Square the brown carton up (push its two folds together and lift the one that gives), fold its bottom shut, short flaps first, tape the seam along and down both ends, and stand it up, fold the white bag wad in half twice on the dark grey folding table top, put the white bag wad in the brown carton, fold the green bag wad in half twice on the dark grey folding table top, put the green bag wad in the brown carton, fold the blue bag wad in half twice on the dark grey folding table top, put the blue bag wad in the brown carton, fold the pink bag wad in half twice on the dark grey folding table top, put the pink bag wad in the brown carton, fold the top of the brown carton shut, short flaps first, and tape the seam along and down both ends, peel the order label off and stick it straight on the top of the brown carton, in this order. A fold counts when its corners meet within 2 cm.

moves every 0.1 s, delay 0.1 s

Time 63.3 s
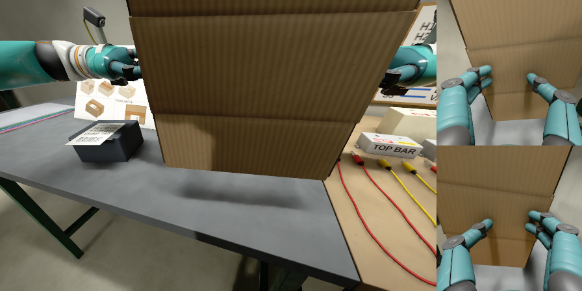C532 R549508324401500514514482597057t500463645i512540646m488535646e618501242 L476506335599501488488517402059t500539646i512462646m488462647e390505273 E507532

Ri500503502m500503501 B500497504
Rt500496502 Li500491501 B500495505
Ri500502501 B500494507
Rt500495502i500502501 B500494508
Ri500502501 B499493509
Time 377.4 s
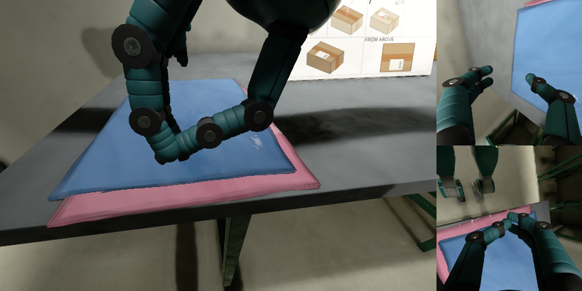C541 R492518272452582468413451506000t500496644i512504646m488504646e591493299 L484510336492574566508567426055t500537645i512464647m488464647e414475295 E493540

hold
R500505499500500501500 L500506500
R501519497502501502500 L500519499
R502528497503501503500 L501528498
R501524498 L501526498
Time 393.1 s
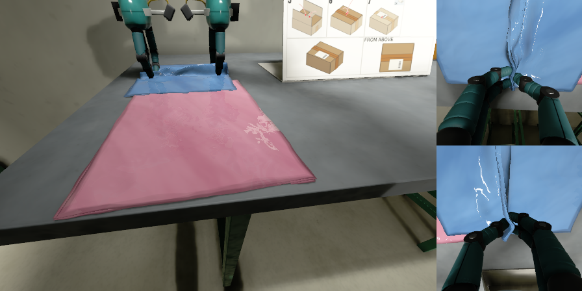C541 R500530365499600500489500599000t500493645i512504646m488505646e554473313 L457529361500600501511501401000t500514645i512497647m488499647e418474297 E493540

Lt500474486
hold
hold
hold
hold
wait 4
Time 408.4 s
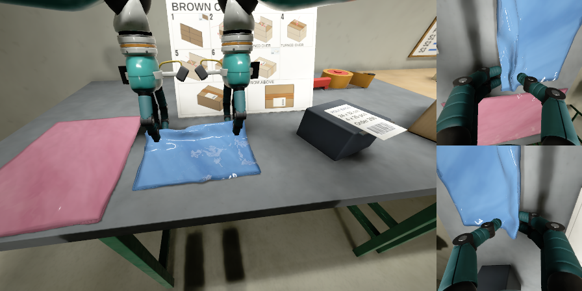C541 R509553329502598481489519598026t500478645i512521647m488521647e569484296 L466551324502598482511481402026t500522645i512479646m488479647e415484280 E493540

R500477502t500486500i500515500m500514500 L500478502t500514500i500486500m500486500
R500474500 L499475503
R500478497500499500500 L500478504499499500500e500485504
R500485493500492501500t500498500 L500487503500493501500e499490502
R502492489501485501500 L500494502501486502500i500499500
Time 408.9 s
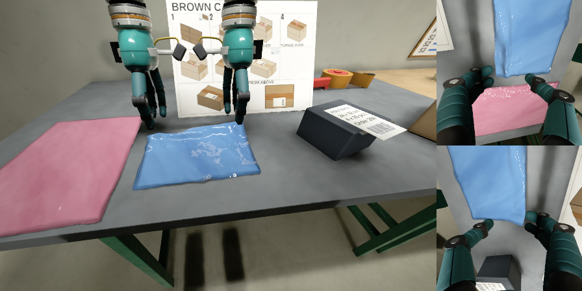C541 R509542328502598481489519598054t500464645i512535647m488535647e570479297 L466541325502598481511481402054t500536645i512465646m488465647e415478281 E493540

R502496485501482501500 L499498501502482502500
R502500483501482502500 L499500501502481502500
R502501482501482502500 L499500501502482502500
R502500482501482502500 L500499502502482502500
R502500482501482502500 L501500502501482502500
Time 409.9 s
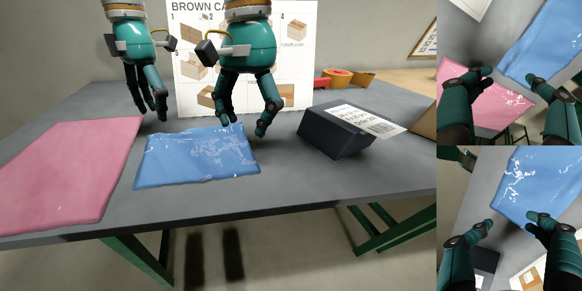C541 R511540312505599489433512573055t500463646i512536647m488536647e580478296 L466540327505599489567489427055t500537645i512464646m488465647e412478280 E493540

R502500482501482502500 L501500501502482502500
R501500483501482502500 L502501501501482502500
R500500485501482502500 L502501501502482502500
R498500486502482502500e502496500 L503501501502482502500
R495500488502483502500 L505500501502482502500
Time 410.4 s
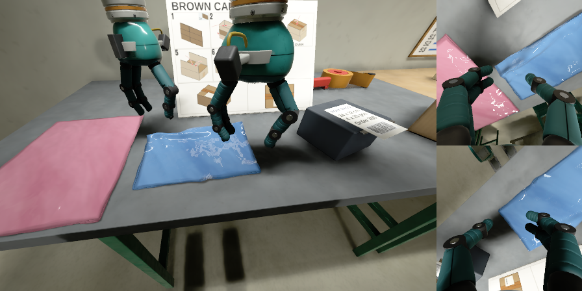C541 R511540302504600494410507542055t500463646i512536647m488536647e583479295 L467540328504600494590494457055t500537645i512464646m488465647e411478280 E493540

R491500491501483501500 L510500500501483502500
R483501495501484501500 L517500498501484502500
R477500499501485502500 L523499497502484502500
R473500502501485502500 L527498496502485502500
R472501504501484502500 L528498496501485502500e520497507
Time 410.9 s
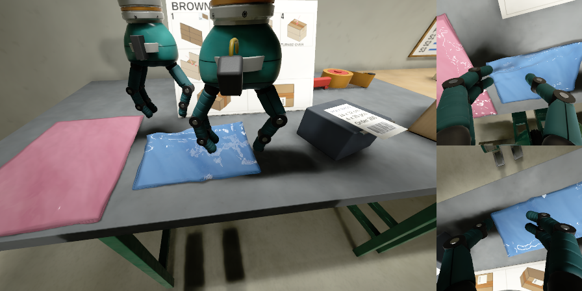C541 R504540298503600498401503513055t500463646i512536647m488536647e578478296 L474540327502600498599498488055t500537645i512464646m488465647e415479281 E493540

R471501505501484502500 L529499496501484502500
R473500505501486501500 L527499496502485502500
R483500503501492501500 L517499497501491501500
hold
hold
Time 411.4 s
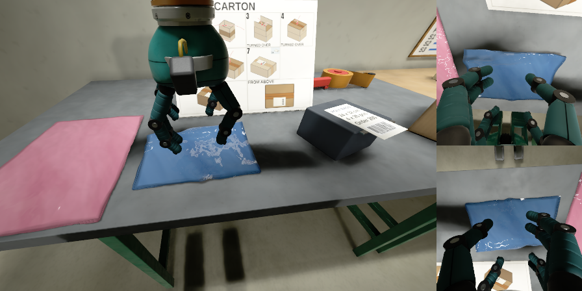C541 R491540300501600500401501488055t500463646i512536647m488536647e566478298 L487539325498600500599502513055t500537645i512464646m488465647e426478284 E493540

R500500499500500500500
hold
hold
hold
L499500500
hold
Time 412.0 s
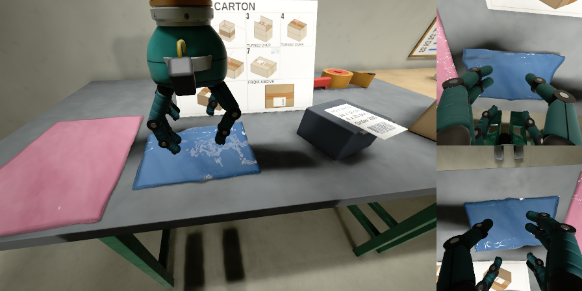C541 R491540300500600500401500487055t500463646i512536647m488536647e566478298 L487539325499600500599501513055t500537645i512464646m488465647e426478284 E493540

hold
hold
R500514501500499500500 L501515501
R499528501 L501529501500499500500
R499533500500499500500 L500533501500498500500
R500527500500499500500 L500526502
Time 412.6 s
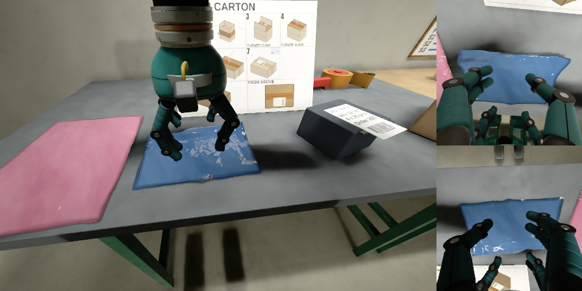C541 R490547300500600500401500486055t500463646i512536647m488536647e565482298 L487545325499600499599501513055t500537645i512464646m488465647e427482284 E493540

R500519500 L501519500
R500511500 L500511500
R500507500 L500507500
R500507500 L500507500
R500505500
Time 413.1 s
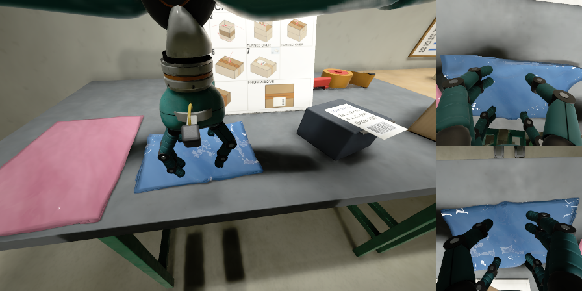C541 R490556300500600500401500486055t500463646i512536647m488536647e565487296 L488554326499600500599501515055t500537645i512464646m488465647e428487283 E493540

Rm500501500
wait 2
Rm500502501 Lt500501500
L500503500t500501501
R501503500500500500500t500503500i500498500m500499501 L499504500t500498501i500502501m500503500
Rt500505500i500495500m500496500 Lt500496500i500505500m500505499
Rm500495500 Lt500495500m500505500
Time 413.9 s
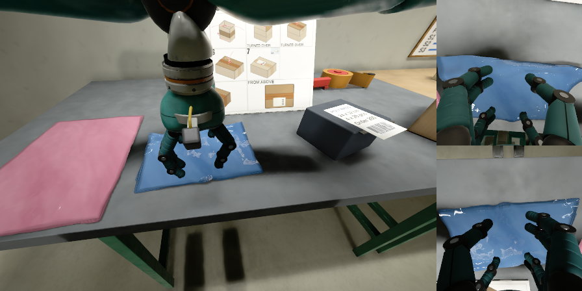C541 R490556300499600500401499486055t500463646i512535646m488535646e565487296 L488555326499600500599501515054t500536645i512464647m488464647e428487283 E493540

Rt500505500i500495500m500495500 Lt500495500i500505500m500505500
Rt500505500i500495500m500495500 L499504500t500495500i500505500m500505500
Rt500505500i500495500m500495500 Lt500495500i500505500m500505500
Rt500505500i500495500m500495500 Lt500495500i500505500m500505500
Rt500505500i500496500m500496500 Lt500495500i500505500m500505500
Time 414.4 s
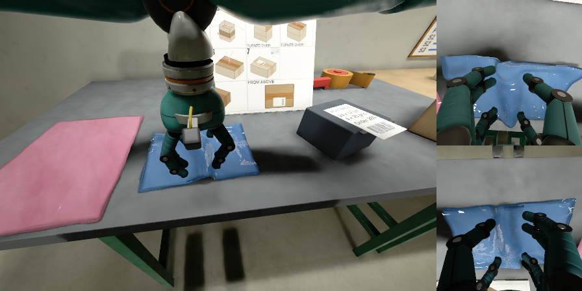C541 R490556300499600500401499486043t500469645i512529646m488529646e565487296 L488555326500600500599500515044t500532645i512470647m488470646e428487283 E493540

Rt500505500i500496500m500496500 Lt500495500i500505500m500505500
Rt500505500i500496500m500496500 Lt500495500i500505500m500505500
Rt500505500i500496500m500496500 Li500505500m500504500
Rt500505500i500496500m500496500 Lt500496500i500505500m500504500
Rt500505500i500496500m500496500 Lt500496500i500505500m500504500
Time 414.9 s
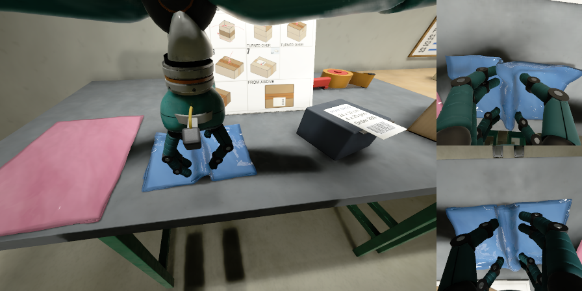C541 R490556300500600500401500486031t500475645i512523646m488523646e565487296 L488555326500600500599500515032t500526645i512477646m488477646e428487283 E493540

Rt500504500i500496500 Lt500496500i500505500m500504500
Rt500504501i500496501m500497501 Lt500496500i500505500m500504500
Rt500504501m500497501 Lt500496500i500505500m500504500
Rt500504500i500496500m500496500 Lt500496500i500505500m500504500
Rt500505500i500495500m500495500 Li500505500
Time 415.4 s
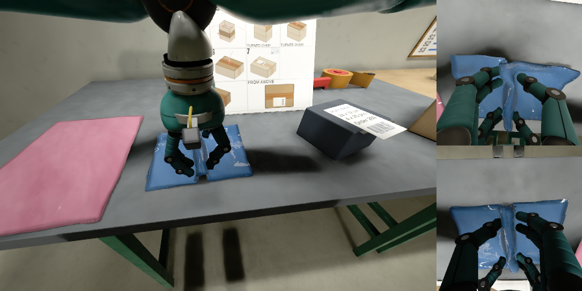C541 R490556300500600500401500486020t500481645i512519646m488518646e565487296 L488555326500600500599500515022t500522645i512482646m488482646e428487283 E493540

R501504500t500505500i500495500m500495500 Lt500497500i500505500m500504500
Rt500505500i500495500m500496500 Lt500497501i500504500
Rt500499500i500495500m500495500 Lt500497501i500504500m500503501
Rt500499500i500494500m500495500 L499505500t500497501i500504501m500503501
Ri500494500m500494500 L499505500t500496500i500505500m500504500
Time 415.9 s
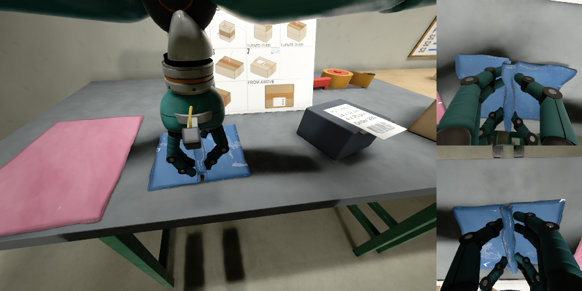C541 R490556300499600500401499486011t500485646i512514647m488514647e565487296 L488555326499600500599501515012t500517645i512489646m488487646e428487283 E493540

Ri500494500m500494500 Lt500495500i500505500m500505500
Ri500498499m500494499 L499505500t500495500i500506500m500505500
R502504501m500493499 Lt500501500i500506500m500505500
Rt500505498i500495498m500495498 L499505500t500501500i500506500m500506500
Rt500515494i500487495m500488495 L499505500i500501499m500506499
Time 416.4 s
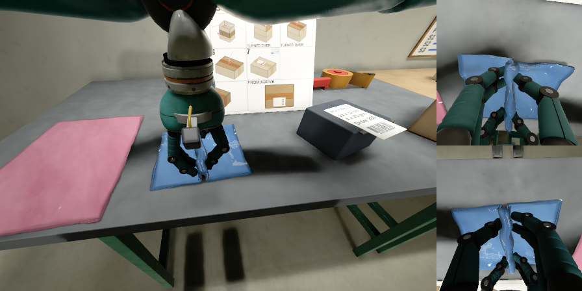C541 R490556300499600500401499485010t500483646i512511647m488510647e565487296 L488555326499600500599501515005t500514646i512493648m488491647e428487283 E493540

Rt500524488i500480491m500482490 L500504500m500506499
Rt500527486i500479489m500479489 L500504500i500502499m500502499
Rt500524487i500483491 Lt500491497i500509497m500507497
Rt500522489 Lt500481492i500516493m500514493
R501504499 Lt500474486i500522489m500521489
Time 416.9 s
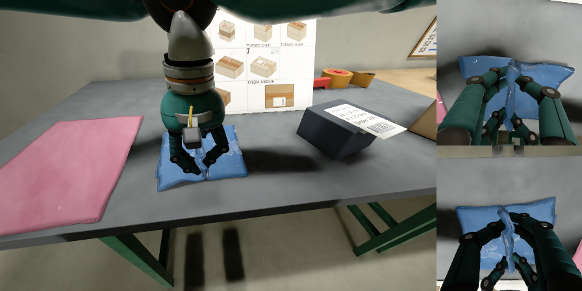C541 R490556301499600500401499486000t500489643i512504645m488507646e565487296 L488555326499600500599501515003t500515646i512495647m488494647e428487283 E493540

Rt500520490 Lt500474486
hold
L499505501i500521489
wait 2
R500498499 L498498500
R501492499 L498492500500500500500
R501487500 L500486502500501499500
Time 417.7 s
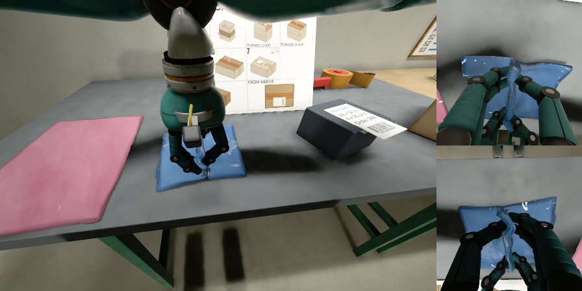C541 R490555300499600500401499486000t500491643i512504645m488506646e565487296 L488554325499600500599501515001t500514645i512496647m488495646e428487283 E493540

R501484499500501499500 L501483502
R503481499500501496500 L503479501500500497500
R506478499501500494500 L506476502501500494500
R507475500501500493500 L507474503501500493500
R509475500500500493500 L508474503501500493500
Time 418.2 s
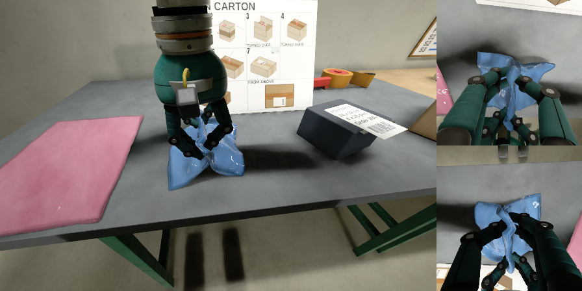C541 R492545301505600502401506486000t500492643i512504645m488506646e565481298 L490543326505600501599494513001t500514645i512496647m488495646e426483283 E493540

R510475500500500493500 L509475503501500493500
R511477500501500492500 L510477503501499493500
R511483500501500490500 L510481503502499490500m500519490e493495499
R511488501501500488500e487479502 L510486503502500488500
R511491501501501487500e484474502 L511491503502500487500
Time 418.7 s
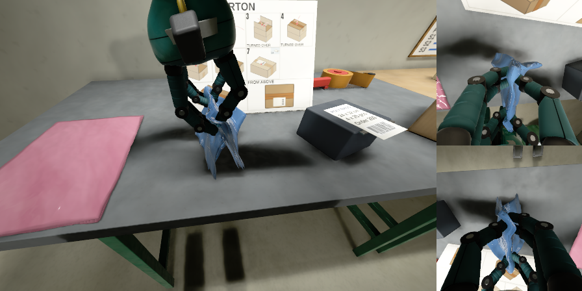C541 R498533301520598503403521486000t500492643i512504645m488506646e562472299 L495532327520598503597479513001t500514645i512496647m488495646e422480283 E493540

R512492500502501487500e484474501 L512492504502500486500
R513493501502500486500e484475499 L512492504502500486500
R512493501501500487500e484477498 L511492504502499488500
R508496500501500492500e490486498 L507495503502499492500
hold
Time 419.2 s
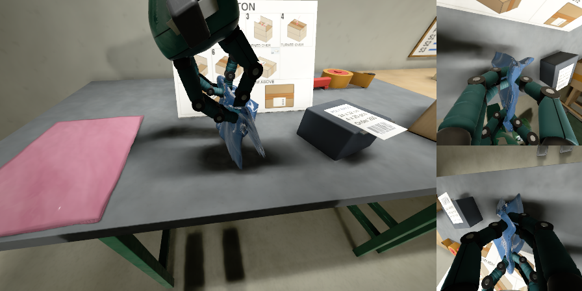C541 R505528303542590506410543488000t500492642i512504645m488506646e554459299 L502527328542591506590458512001t500514645i512496647m488496646e418484281 E493540

L500499502500500499500
hold
hold
hold
hold
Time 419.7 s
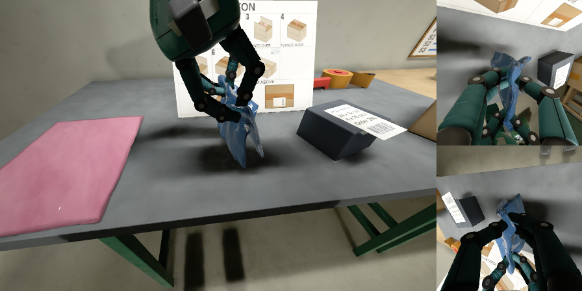C541 R505529303543590507411544488000t500492642i512504645m488506646e553458299 L503527328543590506589456512001t500514645i512496647m488496646e418485280 E493540

hold
R486501496499500499500e482493498 L486500499
R472502494e466491495 L472501497500500499500
R465501494500500498500 L464501496501500498500
R466501494 L465500497501500497500
R469503494500500499500 L469502496
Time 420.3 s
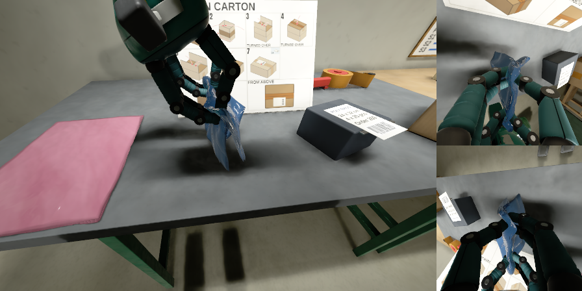C541 R496529301545589506412545488000t500492642i512504645m488506646e542456297 L493528326544589506589455512001t500514645i512496647m488496646e409486277 E493540

R473504494500500499500 L473503497500500499500
R483507496501500498500 L482506499500500498500
R493510498501500498500 L492509500500499497500
R502512500500500498500 L501510502
R507512500500500498500 L507510503501500498500
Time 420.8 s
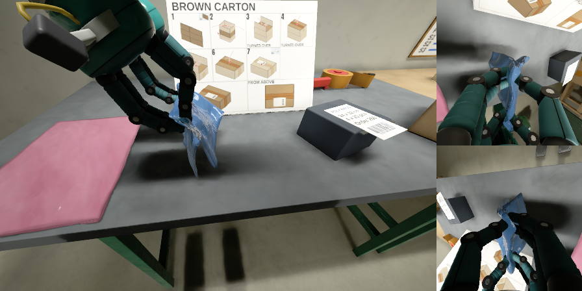C541 R485531300548588507413548488000t500492642i512504645m488506646e530459294 L482530325547588506587452512001t500514645i512496647m488496646e400489271 E493540

R510510500500500500500 L509509503501500499500
R511508501 L510507503500500501500
R512506501500500501500 L512505504
R513507501500500501500 L513505504500500501500
R514507501499500502500 L513505503500499502500
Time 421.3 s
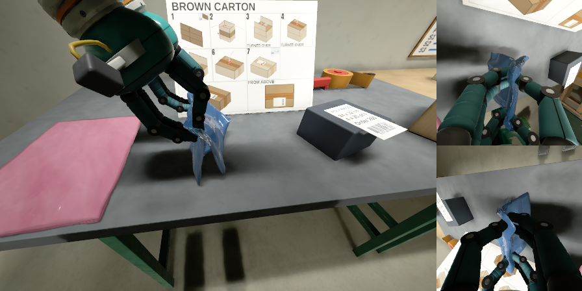C541 R490536300548587507414549488000t500492642i512505645m488506646e533462295 L487535325548587506587451512001t500514645i512496647m488496646e404491272 E493540

R513506501e514498504 L512504503
R508503500 L508502503
R503501500
hold
R500501499
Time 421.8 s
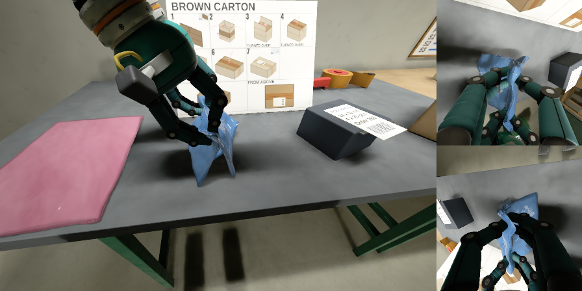C541 R495538301547588506413547488000t500492642i512505645m488506646e539461297 L492537326546588506587453512001t500514645i512496647m488496646e408492274 E493540

hold
hold
R502503499499500505500 L501502502500500505500
R503505499499500510500 L503504502499500510500
R504507500498500512500 L504505503498500512500
R504507500498500512500 L503505502498500512500
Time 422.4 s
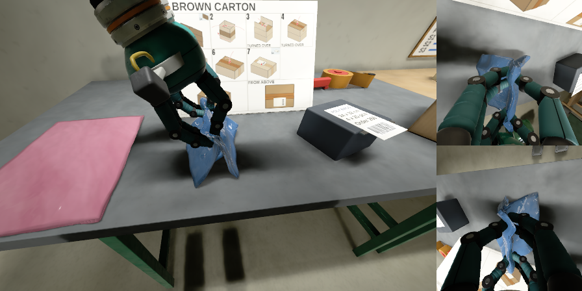C541 R495540301538592506409539488000t500492642i512505645m488506646e543462298 L493539326538592505591461513001t500514645i512496647m488496646e411491276 E493540

R503508499498500512500 L502506502499500512500
R502508499498500512500 L501506502499500511500
R501509499498500510500 L500507502499500510500e517491508
R501509499498500509500 L500507502499499510500e516491507
R499510499498500510500 L499508501499499510500
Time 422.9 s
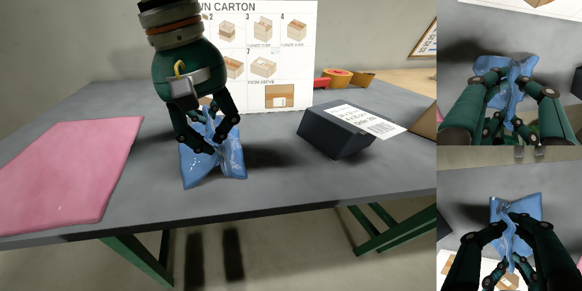C541 R496544301519598503403519486000t500492642i512505645m488506646e556465299 L494543326519598502597481513001t500514645i512496647m488496646e421486281 E493540

R499510499499500510500 L498508501499500509500
R498509498499500507500 L498507501499500507500
R498508498499500505500 L496507501499500506500
R497508499499500504500 L496507501500500505500
R497508499499500504500 L496507501500500504500
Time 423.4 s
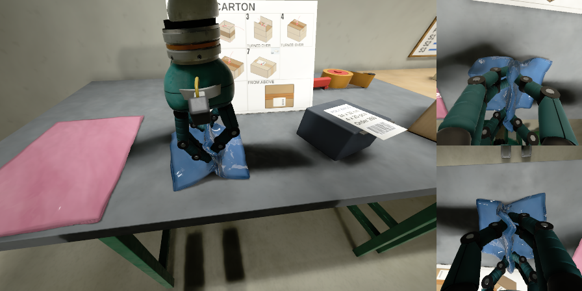C541 R495549301506600501401506486000t500492642i512505645m488506646e564469299 L492548326506600500599494513001t500514645i512496647m488496646e428485283 E493540

R496509498499500504500 L495507501499499504500
R497508498500500504500 L496506501499499504500
R498506498 L497503501
L498501501
R500501499
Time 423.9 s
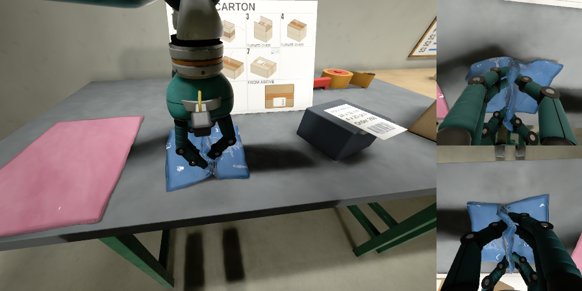C541 R493552301500600501401500486000t500492642i512505645m488506646e565472299 L491551326500600499599500514001t500514645i512496647m488495646e430486283 E493540

hold
hold
hold
hold
hold
R499503499 L498502501
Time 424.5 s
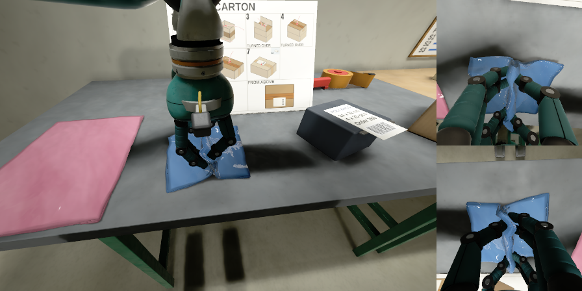C541 R493552301500600501401500486000t500492642i512505645m488506646e565472299 L491551326500600499599500514001t500514645i512496647m488496646e430486283 E493540

R497506499 L497505501
R497508499 L496507501
R497509499 L496507501
R498510499 L496507501
R498509499 L496506501
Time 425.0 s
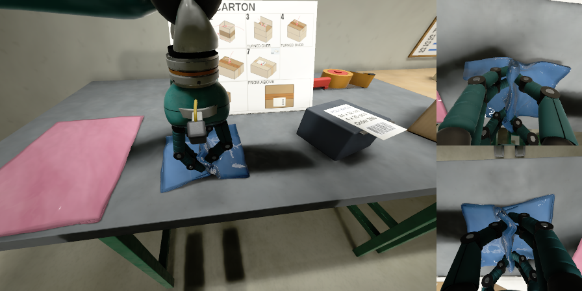C541 R492555301500600501401500486000t500492642i512505645m488506646e564474299 L489554326500600499599500514001t500513645i512496647m488495646e429487283 E493540

R498506499 L497504501
R500505498499500500500
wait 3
R500504499
R500503499
hold
Rt500518490i500484492m500482491 Lt500476487i500520489m500518490
